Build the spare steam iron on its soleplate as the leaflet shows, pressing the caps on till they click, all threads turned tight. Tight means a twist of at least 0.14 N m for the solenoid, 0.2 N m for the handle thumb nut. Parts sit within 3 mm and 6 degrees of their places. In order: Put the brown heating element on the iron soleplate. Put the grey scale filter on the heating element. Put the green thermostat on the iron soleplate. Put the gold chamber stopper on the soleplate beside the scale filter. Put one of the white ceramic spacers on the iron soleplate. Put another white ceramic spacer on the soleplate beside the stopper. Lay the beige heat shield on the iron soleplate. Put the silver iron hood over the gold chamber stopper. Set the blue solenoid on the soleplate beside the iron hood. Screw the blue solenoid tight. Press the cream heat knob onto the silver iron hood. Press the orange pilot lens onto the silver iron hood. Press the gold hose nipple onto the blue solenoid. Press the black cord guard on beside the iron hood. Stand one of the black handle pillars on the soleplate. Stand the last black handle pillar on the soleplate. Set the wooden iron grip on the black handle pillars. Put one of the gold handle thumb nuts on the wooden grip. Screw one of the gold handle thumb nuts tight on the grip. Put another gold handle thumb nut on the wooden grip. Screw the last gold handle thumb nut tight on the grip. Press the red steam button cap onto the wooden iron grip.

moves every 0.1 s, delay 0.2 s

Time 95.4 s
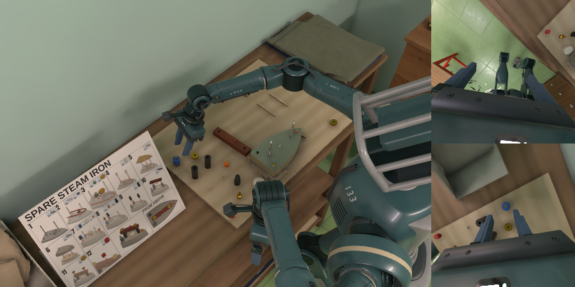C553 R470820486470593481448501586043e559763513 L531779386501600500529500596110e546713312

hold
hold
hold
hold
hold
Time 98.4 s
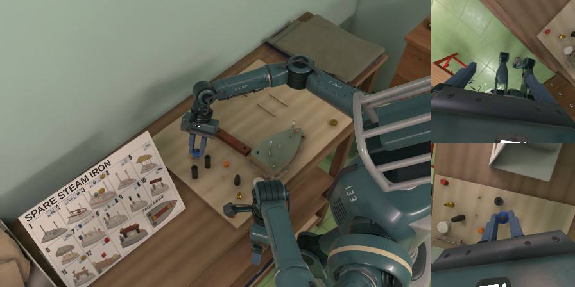C553 R490815482494593464401499516023e566762521 L531779386501600500529500596110e546713312

R538483495500457499500
R538484495500456499500
R538487496500457499500
R537489497500457499500
R537491497500456499500e503492502
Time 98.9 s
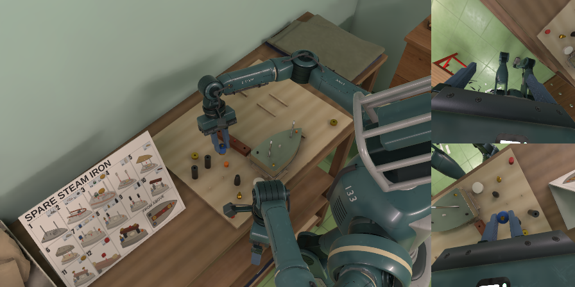C553 R511806479522593472422500438023e568759523 L531779386501600500529500596110e546713312

R536493498500456499500e505486503
R535495498500457499500e506480503
R535495498500457499500e505480502
R534496499500457499500e506480502
R532498499500459499500e506483502
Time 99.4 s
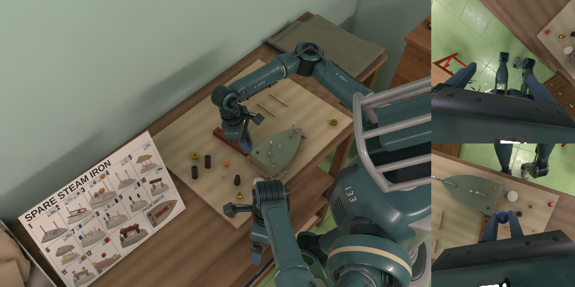C553 R531802478536593498494500400023e571751524 L531779386501600500529500596110e546713312

R527504499500466500500e505492502
R520511499500473500500
R511524499500484499500
R504533499500494499500
R501530500
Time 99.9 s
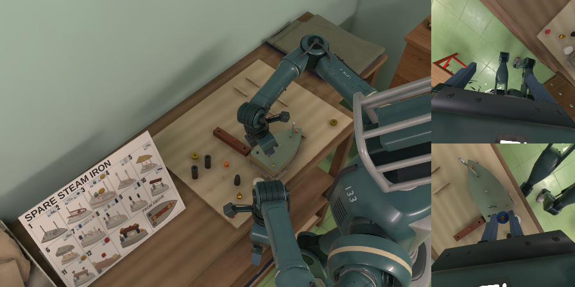C553 R544807477532593519550501413023e573749526 L531779386501600500529500596110e546713312

R500521500
R500510500
R500503500
hold
hold
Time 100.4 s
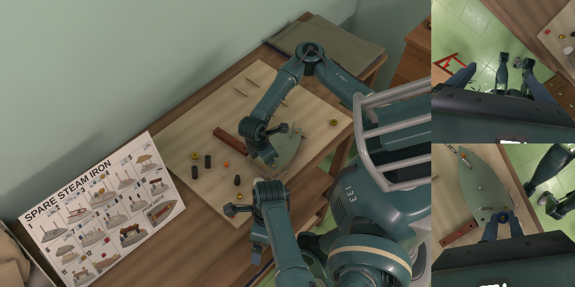C553 R545817477532593519551500414023e572754526 L531779386501600500529500596110e546713312

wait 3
R505500500
R511502501
R512504501
R509505501500499499500
R504506500
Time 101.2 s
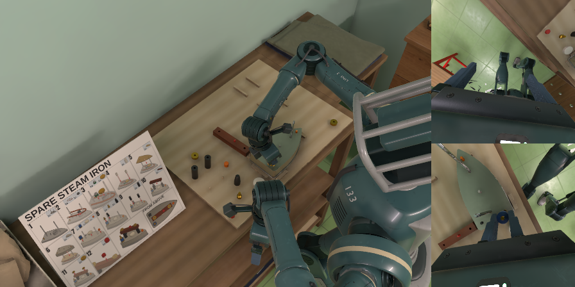C553 R548818478531593519551501414023e574755527 L531779386501600500529500596110e546713312

R501507500
hold
hold
hold
R500500500500500500510
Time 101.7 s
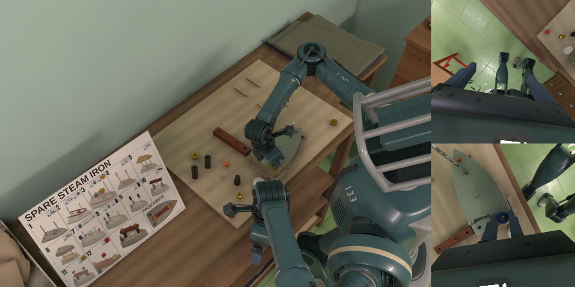C553 R549820478532593519551500414023e574756527 L531779386501600500529500596110e546713312

R500500500500500500508
hold
hold
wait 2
R500500500498501504500
R500501500494502510500e518497513
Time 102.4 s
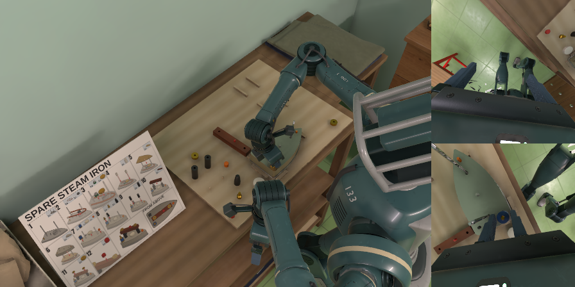C553 R549820478532593519551500414031e574756528 L531779386501600500529500596110e546713312

R499501500491502516500
R499501499489502520500
R499501499490502517500
R499500499493502512500
R499500499496501507500
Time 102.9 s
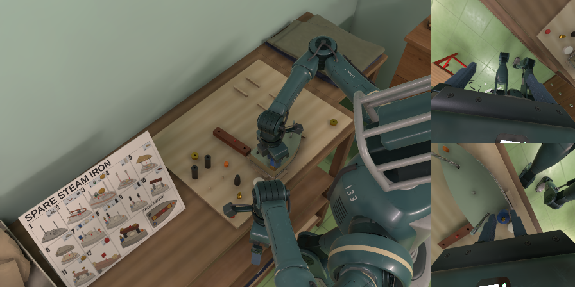C553 R549821478507600504548500412031e589756537 L531779386501600500529500596110e546712312

hold
hold
hold
hold
hold
hold
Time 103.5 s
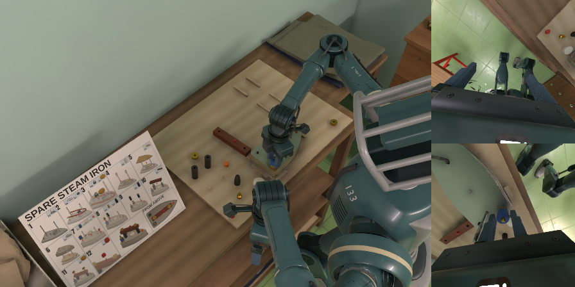C553 R548821477499600500547500412031e593757538 L531779386501600500529500596110e546712312

R501500501500500499500
R502501501501501499469
hold
hold
hold
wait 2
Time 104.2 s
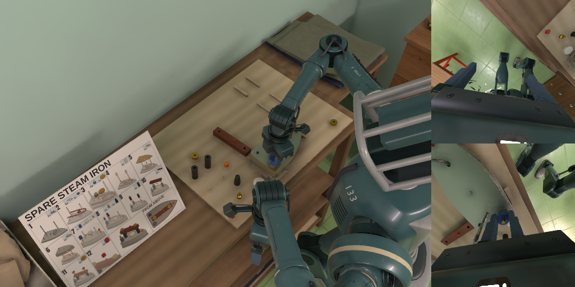C553 R549821478499600500546501411023e592757538 L531779386501600500529500596110e546712312

R500500500500523500500
R500500500500547500500
R500500500500554500500e500499500
R500500500500554500500
R499500500500555500500
R499500500500555500500
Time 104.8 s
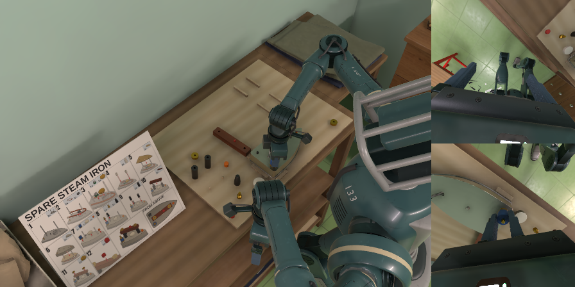C553 R549821478499600500472500404023e592757538 L531779385501600500529500596110e546713312

R499500500500556500500e500499501
R500500500500556500500
R500501500500555500500
R500501500500554500500e500498500
R500500500500554499500
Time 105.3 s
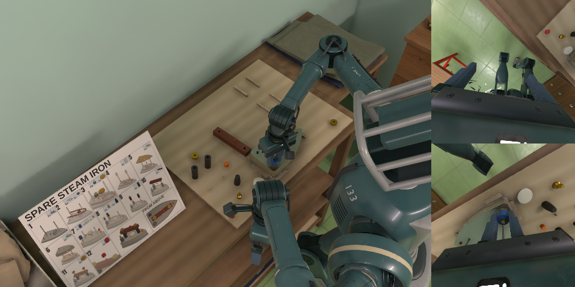C553 R549821478499600500405499468023e592758538 L531779386501600500529500596110e545712313

R500500500500555499500
R500501501500556500500
R500501501500555500500
R500501501500555500500e500499500
R500501501500555500500 Le500501500
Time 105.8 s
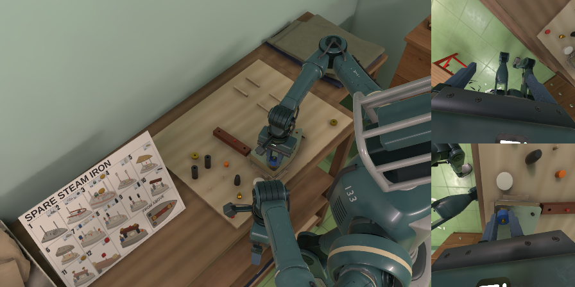C553 R549821478499600500425499566023e592759538 L531779386501600500529500596110e546713312

R500501501500555500500e501501501
R500501501500555500500
R500501501500555500500
R500501500500555500500e501500500
R500501500500555500500
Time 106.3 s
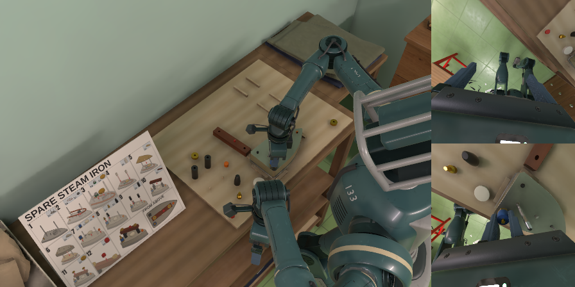C553 R549821478500600501520500598023e592759538 L531779386501600500529500596110e545712313

R501501500500555500500
R501501500499555500500
R501501500499555500500e501500500
R501501500500555500500
R500501500500551500500
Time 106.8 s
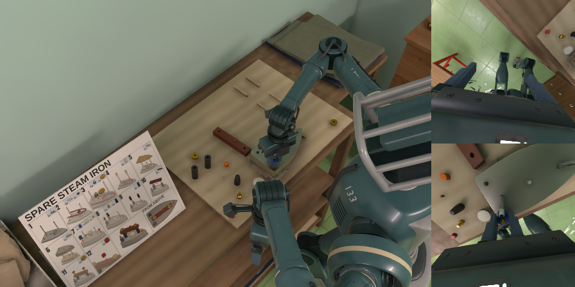C553 R549821478500600500595500531023e593759538 L531779386501600500529500596110e546712312

R500500500499532500500
R500500500499511500510
R500500500500502500509
hold
hold
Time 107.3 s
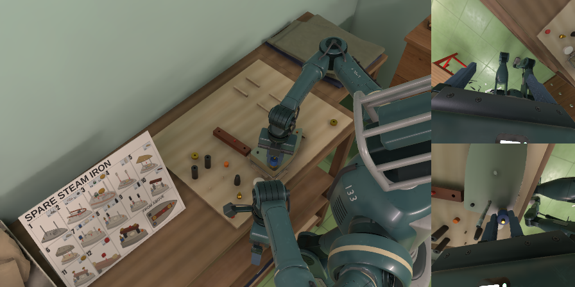C553 R549821478500600500596500471028e593760538 L531779386501600500529500596110e545712312

hold
hold
R500500499500475500500e499496500 Le501500500
R500500499500450500500
R500500500500442500500
R500500500500442500500
